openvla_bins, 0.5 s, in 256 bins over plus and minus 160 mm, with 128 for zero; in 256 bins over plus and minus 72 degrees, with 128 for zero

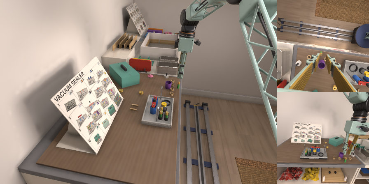R 268 -118 1190, -3 85 52, -19 51 -84, 30. Base. Camera 674, 2 -84 -55

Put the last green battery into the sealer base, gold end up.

128 143 144 128 129 128 44 128 128 128
